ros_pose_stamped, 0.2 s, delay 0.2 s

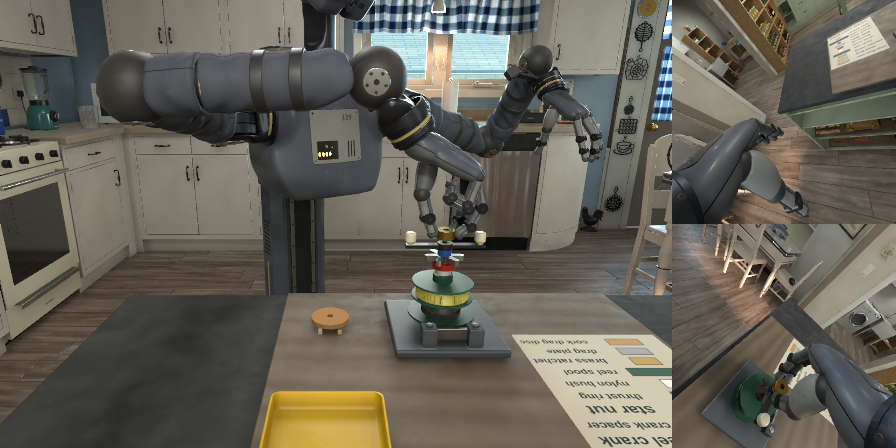R 550 -81 163, 0 0 -100, 40 92 0, 18, tips 15 30 124, 24 62 125, 7 64 126, -10 42 56, -22 42 51. L 377 425 212, 0 0 -100, -100 0 0, 96, tips 15 12 123, 21 -106 124, 4 -106 125, -13 -107 122, -28 -104 102. Base. Camera 989 -514 344, -83 49 -28, 51 86 0
right_pose: {position: {x: 0.5502, y: -0.0808, z: 0.1633}, orientation: {x: 0.202, y: 0.979, z: 0.000, w: 0.000}}
right_gripper: {position: 0.0178}
right_thumb: {thumb_x: 0.0149, thumb_y: 0.0300, thumb_z: 0.1243}
right_index: {index_x: 0.0239, index_y: 0.0617, index_z: 0.1252}
right_middle: {middle_x: 0.0067, middle_y: 0.0639, middle_z: 0.1258}
right_ring: {ring_x: -0.0098, ring_y: 0.0420, ring_z: 0.0561}
right_little: {little_x: -0.0219, little_y: 0.0417, little_z: 0.0508}
left_pose: {position: {x: 0.3772, y: 0.4245, z: 0.2118}, orientation: {x: 0.707, y: -0.707, z: 0.000, w: 0.000}}
left_gripper: {position: 0.0960}
left_thumb: {thumb_x: 0.0150, thumb_y: 0.0120, thumb_z: 0.1231}
left_index: {index_x: 0.0211, index_y: -0.1057, index_z: 0.1242}
left_middle: {middle_x: 0.0040, middle_y: -0.1062, middle_z: 0.1253}
left_ring: {ring_x: -0.0125, ring_y: -0.1069, ring_z: 0.1215}
left_little: {little_x: -0.0281, little_y: -0.1044, little_z: 0.1022}
base: {forward: 0.0000, left: 0.0000, turn_left: 0.000}

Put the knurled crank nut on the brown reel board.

right_pose: {position: {x: 0.5518, y: -0.0821, z: 0.1637}, orientation: {x: -0.179, y: 0.984, z: 0.001, w: -0.001}}
right_gripper: {position: 0.0033}
right_thumb: {thumb_x: 0.0150, thumb_y: 0.0463, thumb_z: 0.1193}
right_index: {index_x: 0.0220, index_y: 0.0544, index_z: 0.1232}
right_middle: {middle_x: 0.0062, middle_y: 0.0543, middle_z: 0.1221}
right_ring: {ring_x: -0.0099, ring_y: 0.0422, ring_z: 0.0559}
right_little: {little_x: -0.0216, little_y: 0.0417, little_z: 0.0507}
left_pose: {position: {x: 0.3777, y: 0.4252, z: 0.2115}, orientation: {x: 0.707, y: -0.707, z: 0.000, w: 0.000}}
base: {forward: 0.0002, left: 0.0000, turn_left: 0.000}
